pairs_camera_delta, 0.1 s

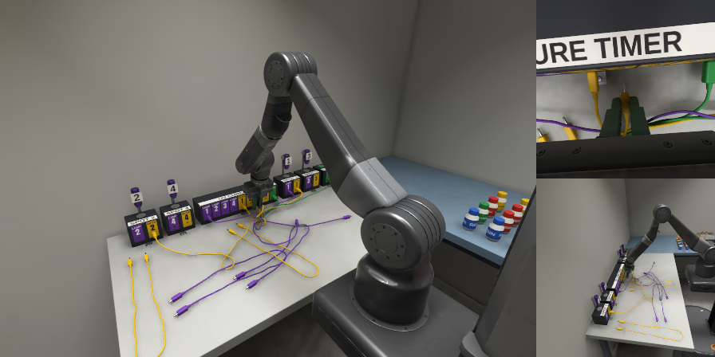R -48 113 1087, -11 81 57, 85 -23 48, 11. Base. Camera 585, -2 -91 -40

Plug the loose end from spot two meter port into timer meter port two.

position x=-4 y=-2 z=+5 grip=-11
